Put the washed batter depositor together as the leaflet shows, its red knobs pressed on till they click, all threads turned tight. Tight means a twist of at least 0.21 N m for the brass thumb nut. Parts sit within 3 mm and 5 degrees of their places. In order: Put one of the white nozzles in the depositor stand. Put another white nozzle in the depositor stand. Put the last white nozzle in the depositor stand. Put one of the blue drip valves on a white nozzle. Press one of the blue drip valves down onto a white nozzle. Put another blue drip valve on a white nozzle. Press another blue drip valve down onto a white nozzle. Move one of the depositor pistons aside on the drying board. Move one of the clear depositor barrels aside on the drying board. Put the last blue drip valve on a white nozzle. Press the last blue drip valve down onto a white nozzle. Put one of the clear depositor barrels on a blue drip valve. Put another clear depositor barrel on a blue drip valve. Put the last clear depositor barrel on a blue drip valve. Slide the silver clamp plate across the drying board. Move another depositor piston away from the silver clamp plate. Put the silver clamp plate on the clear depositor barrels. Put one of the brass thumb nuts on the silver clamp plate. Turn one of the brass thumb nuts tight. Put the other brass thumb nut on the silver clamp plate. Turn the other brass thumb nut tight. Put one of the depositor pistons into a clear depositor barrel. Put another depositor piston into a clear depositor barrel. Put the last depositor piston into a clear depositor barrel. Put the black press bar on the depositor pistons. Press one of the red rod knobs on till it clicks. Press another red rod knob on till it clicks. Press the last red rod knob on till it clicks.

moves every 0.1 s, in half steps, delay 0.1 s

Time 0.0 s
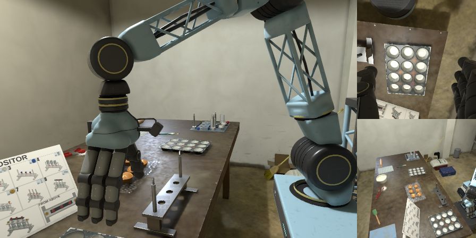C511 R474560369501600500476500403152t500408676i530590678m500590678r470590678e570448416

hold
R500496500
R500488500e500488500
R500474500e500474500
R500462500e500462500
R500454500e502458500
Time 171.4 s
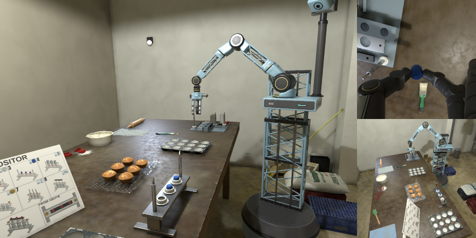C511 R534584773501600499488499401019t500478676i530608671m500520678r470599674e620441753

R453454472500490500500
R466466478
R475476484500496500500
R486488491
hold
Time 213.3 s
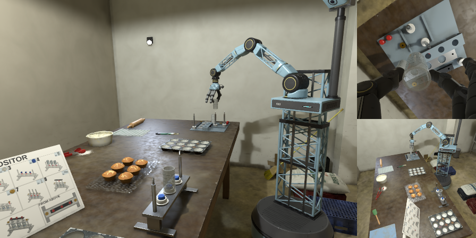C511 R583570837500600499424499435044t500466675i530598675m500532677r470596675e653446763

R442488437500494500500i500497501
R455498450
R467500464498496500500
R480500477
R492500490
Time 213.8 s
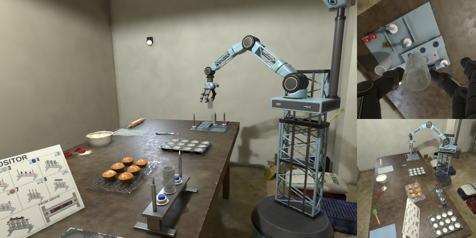C511 R569567822500600499427500431044t500466675i530594676m500532677r470595676e647444756

hold
R500500500500500502500
hold
R502498500
R502498500
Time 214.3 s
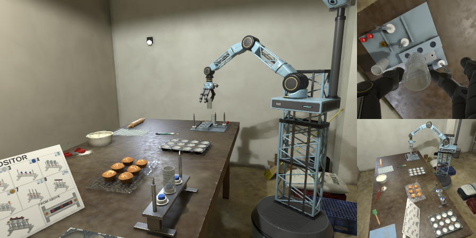C511 R568567821500600499428499431044t500466675i530594676m500532677r470595676e647444756

B500500501
R502500500 B503500504
B509500509
B517500514
B525500518
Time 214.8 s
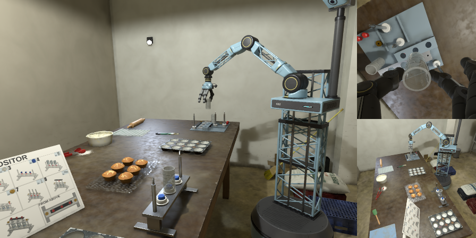C511 R563567815499600498430498429044t500466675i530594676m500532677r470595676e644444753

B532500521
B538500527
R498498498 B544500533
B550501540
R499498496502500498500 B555501547
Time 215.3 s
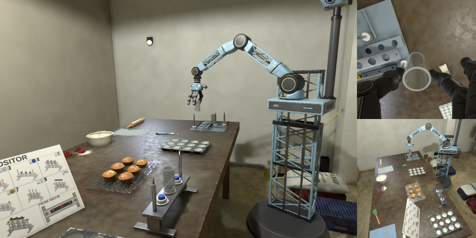C511 R533567780500600498439498421044t500466675i530594676m500532677r470595676e624444731

B559501553
R500498498 B563502557
B567502563
R499500494 B570503566
B572503569
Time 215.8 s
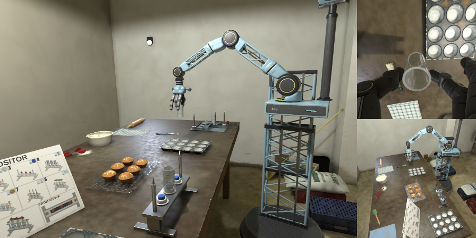C511 R495567714500600499458499409044t500466675i530594676m500532677r470595676e595444687

R501498496 B573504571
B573504571
B573504571
B572504569
B570504568
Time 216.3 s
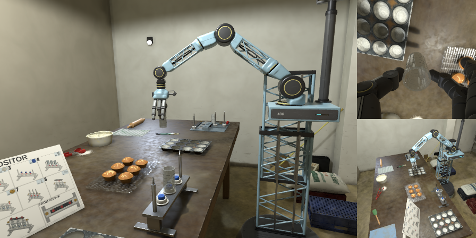C511 R468567617501600499485500401044t500466675i530594676m500532677r470595676e570444614

B567504566
B564504562
B561503558
B556503553
B551503549
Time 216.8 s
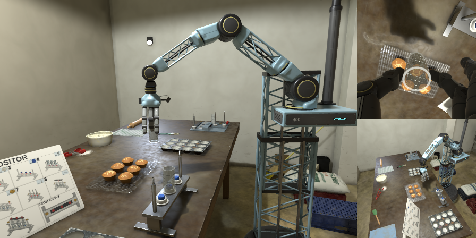C511 R466567545501600500506500400044t500466675i530594676m500532677r470595676e567444568

R502498502 B545502544
B539502536
R501498504498500500500 B533501531
R501498504 B526501524
B519501517
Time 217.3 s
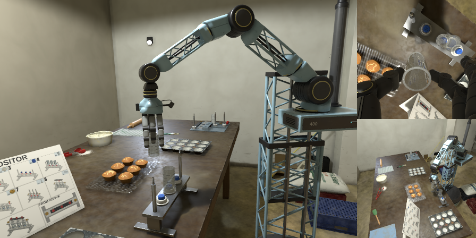C511 R475567493501600500521500402044t500466675i530594676m500532677r470595676e572444526

R499498506 B511501512
hold
R499500504
hold
hold
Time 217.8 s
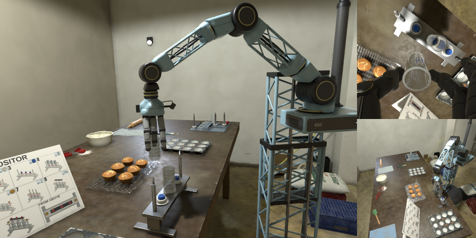C511 R476567488501600499522499403044t500466675i530594676m500532677r470595676e572444522

hold
hold
hold
R505492485
R511484468500498500500
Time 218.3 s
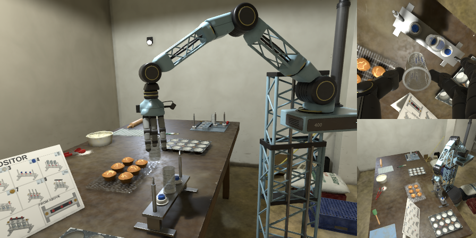C511 R476567487501600499523499403044t500466675i530594676m500532677r470595676e572444522

R516478446
R518480434500496500500
R521494421500496500500
R525510413500496500500
R525532413500496500500
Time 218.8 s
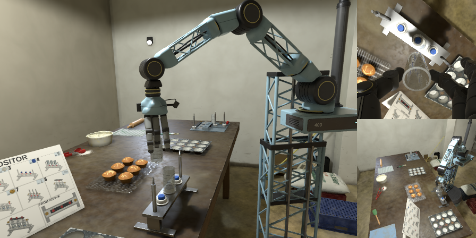C511 R481564470501600499525499403044t500466675i530594676m500532677r470595676e575443515

R523550421500496500500
R516566444
R509572465500498502500
R505572485
R503562495
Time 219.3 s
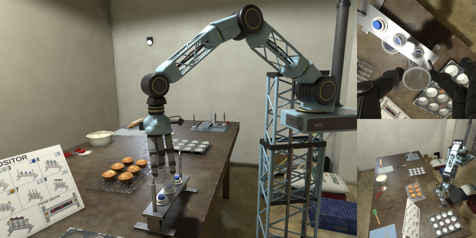C511 R485581455501600500528500404044t500466675i530594676m500532677r470595676e571452503

R500548500
R500534502
R502518500
hold
hold
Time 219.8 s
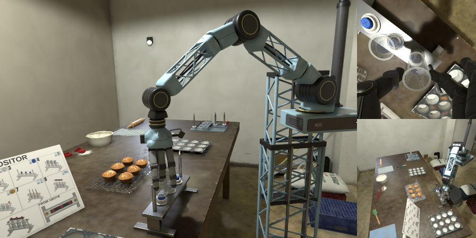C511 R485589455501600500528499404044t500466675i530594676m500532677r470595676e569456502

hold
R500510502
R500522500
R500524500
R500518500498500500500
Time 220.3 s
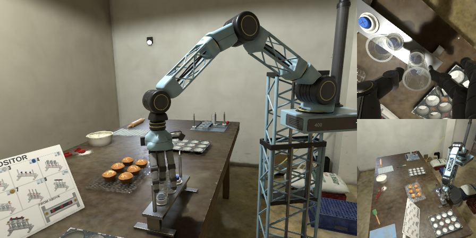C511 R485592455501600499528499404044t500466675i530594676m500532677r470595676e568457502

R500514500
R500512502
R500512498
R500512500
hold
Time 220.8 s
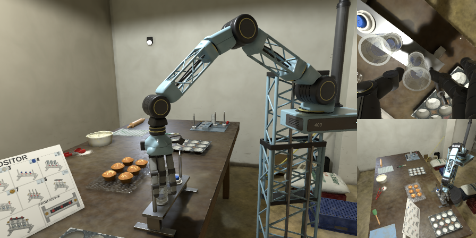C511 R485596455501600499528498404044t500466675i530594676m500532677r470595676e566459502

R502502500
hold
hold
Rt500517495m500473491
R500498498t500506499m500491498
Rt500499500m500500501
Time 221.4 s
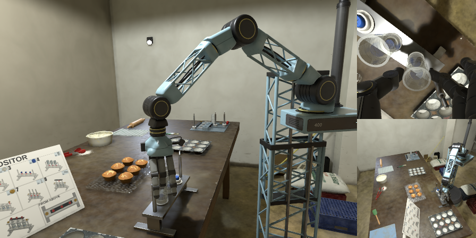C511 R485597455501600499528499404044t500465675i530594676m500533677r470595676e566459502

Rm500501500
Rt500499500
R500496502m500500499
R500480502t500497500m500502500
R499462504t500493500i500510495m500506500r500510495
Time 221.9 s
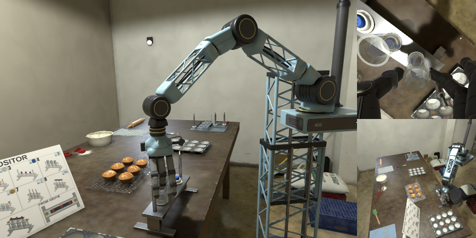C511 R485596454501600499528499404049t500463676i530594676m500535678r470595676e566459502

R498444510t500491500i500517491m500508500r500517491
R496436520t500493500i500517490m500506500r500517490
R484448548500498498500t500496500i500516489r500516489
R471466578502496498500i500514490r500514490
R463480596502496498500i500510492r500510492
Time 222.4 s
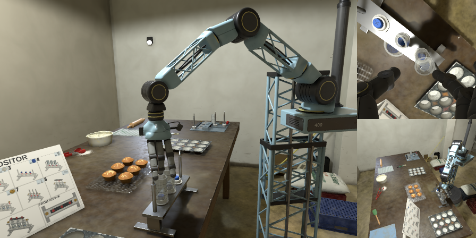C511 R483583462501600499529499404065t500455676i530616664m500543678r470616664e569452506

R463484598500496500500i500506495
R465490599500496500500r500503498
R464496601500494500500i500505496
R462504600
R463508596500496500500i500503497e482516555
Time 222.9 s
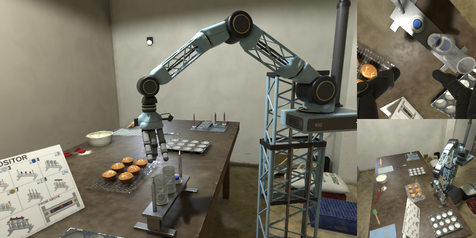C511 R473580488501600499534499406065t500455676i530623658m500543678r470624657e566452520

R470510586502496500500r500501499e483516550
R474510572502496500500r500502498e486516538
R481510553
R486506536
R494502519
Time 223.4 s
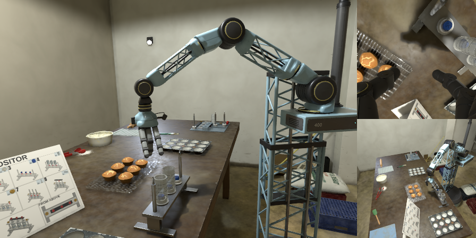C511 R465583508501600499536499407065t500455676i530625657m500543678r470623659e562456533

hold
hold
hold
B500500499
B497500497
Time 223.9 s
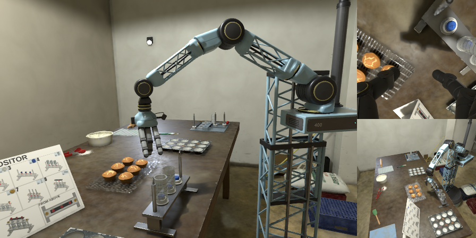C511 R465583509501600500536499407065t500455676i530625657m500543678r470623659e562456533

B491500492
B483500488
B476500485
B469500482
B463500477
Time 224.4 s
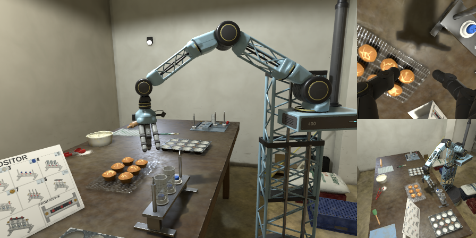C511 R461583530501600500530499405065t500455676i530625656m500543678r470623659e560456545

R499500504 B457500472
B451501466
B446501460
B441501455
R502498500 B437501451
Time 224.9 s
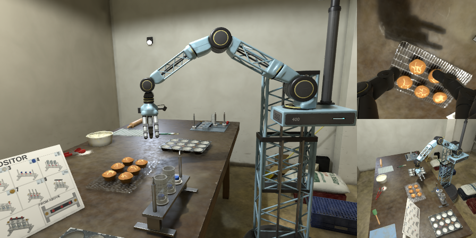C511 R459583584501600500516499401065t500455676i530625656m500543678r470623659e559457583

B434502446
B431502442
R502500502 B429503440
B428503438
B427503437
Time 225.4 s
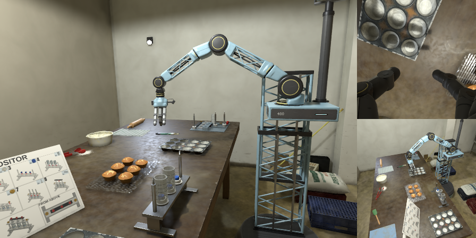C511 R469583664501600499496499400065t500455676i530625656m500543678r470623659e566457640

R502498498 B426503438
B427504437
B429504438
B431504442
B433503445
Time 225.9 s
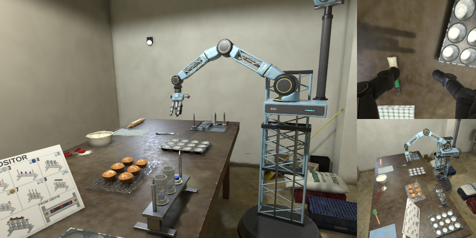C511 R498583745501600499473499404065t500455676i530625656m500543678r470623659e587457700

B437503447
B441503450
B445503454
B450502459
B457502464
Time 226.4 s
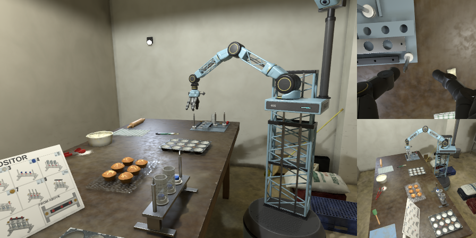C511 R535583805500600499455499410065t500455676i530625656m500543678r470623659e616457745

B463502469
R497500495 B469501474
B475501481
B482501486
R499498496 B490501491
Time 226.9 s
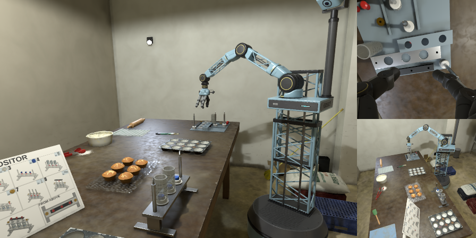C511 R560583833500600499447499415065t500455676i530625656m500543678r470623659e636457768

hold
hold
R498500500
hold
hold
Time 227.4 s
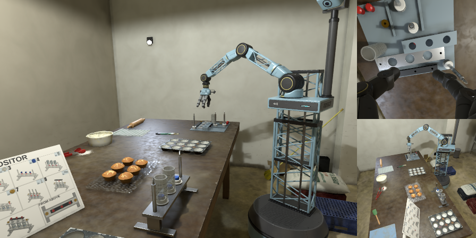C511 R561583835500600499446499416065t500455676i530625656m500543678r470623659e638456771

hold
hold
hold
R509506514 B500500500
R520514531500498500500
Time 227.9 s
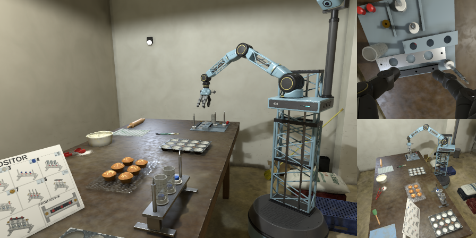C511 R562583836500600499446499416065t500455676i530625656m500543678r470623659e638457771

R535524548500496500500
R542528562
R546532571500496500500
R551536576500496500500
R552538581500494500500
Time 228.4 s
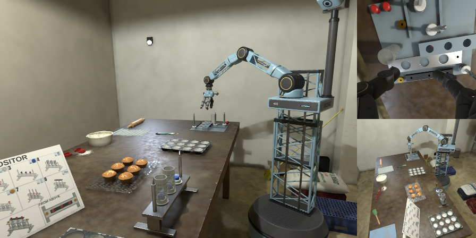C511 R572590851501600498449499414065t500455676i530625656m500543678r470623659e642463779

R553538579e517546536
R544538563502496500500e505540526
R529536545e499534516
R517534526502498500500
R510530510
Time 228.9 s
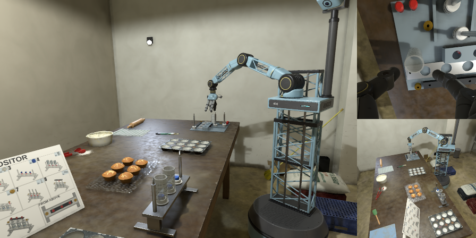C511 R582600867500600498452499412065t500455676i530625656m500543678r470623659e645475788

R503516503
hold
hold
R500500500
hold
hold
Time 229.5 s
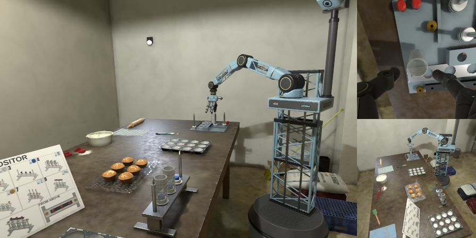C511 R583604868500600499452499412065t500455676i530625656m500543678r470623659e645478789

hold
R498500498
hold
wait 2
R502512500
R500528500
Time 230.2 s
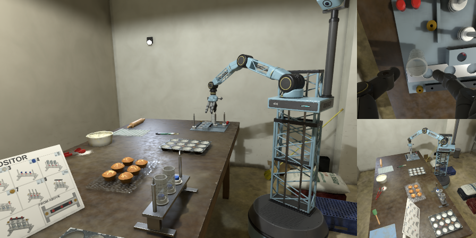C511 R583604868500600499452499412065t500455676i530625656m500543678r470623659e645478789

R500540498
R500542498
R502536498
R500528498
hold
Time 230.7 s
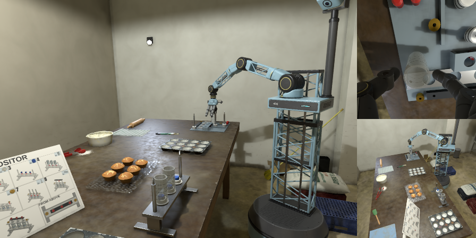C511 R583614868501600499452499412065t500455676i530625656m500543678r470623659e644484791

R500504498
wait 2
Rt500502500m500498500r500502498
Rt500505500m500495500
Rt500508500m500492500
Rt500511500m500490500
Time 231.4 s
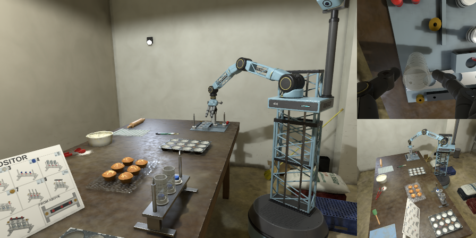C511 R583615868500600499452499412062t500456676i530625656m500541678r470622659e643485791

Rt500505500i500498502m500492499r500502498
Rt500501500i500500501m500499500r500503497
Rt500506499i500498502m500491498r500502498
Rt500515496i500496504m500478494r500499501
Rt500523493i500492506m500466488r500495504
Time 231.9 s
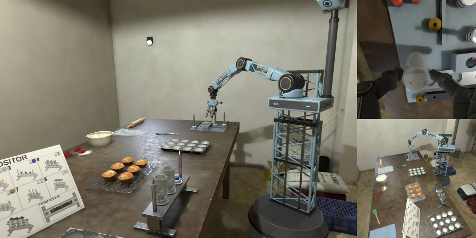C511 R583615868500600499452499412046t500463676i530623658m500533678r470621660e643485791

Rt500523493i500491507m500466488r500493506
R500496498t500524493i500492506m500466487r500492506
R500480498i500492505r500492506
R499458494i500492505r500493504
R496436479i500492505
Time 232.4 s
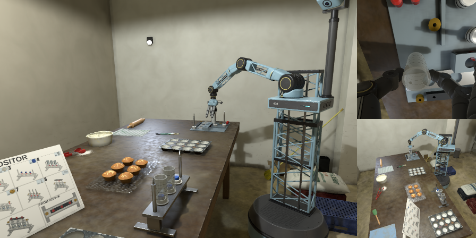C511 R583614868500600499452499412044t500465675i530612667m500532678r470612668e644484790

R491424463500498500500i500492505r500497502
R490414451i500492505r500493504
R490408443500498500500
R489408436498496500500i500496502r500497502
R488412432498496500500r500497501
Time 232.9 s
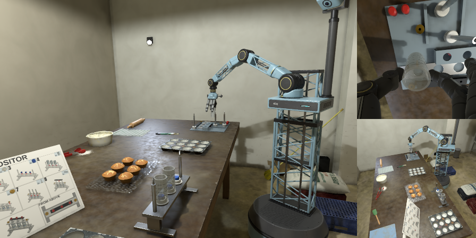C511 R581594858500600500453500412044t500465675i530600674m500532678r470602673e646465782

R487418428498496498500
R484424423498496498500i500498500r500499500
R481434414498496500500r500497501
R482446412498496500500i500497501r500496502
R483462415
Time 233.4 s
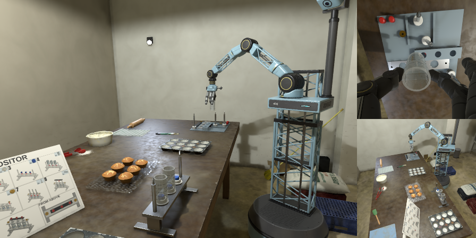C511 R577571835500600499457499410044t500465675i530596676m500532678r470598675e648442765

R486476423500496498500
R488488440
R492494460498498500500
R496498479
hold
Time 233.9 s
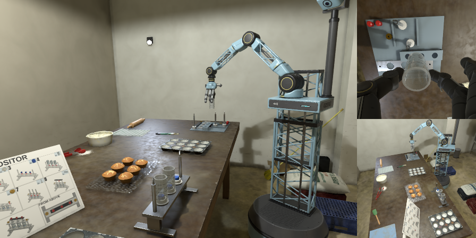C511 R574567819501600499459500409044t500465675i530594676m500532678r470595676e648435757

hold
R500498500
hold
B503500503
B510500508
B517500514
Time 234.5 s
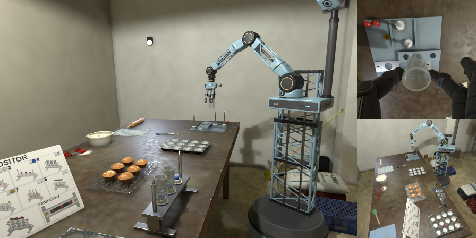C511 R573567819501600499459499409044t500465675i530594676m500532678r470595676e648435757

B524500519
B531501524
R500500498 B537501530
B543501534
B549502539
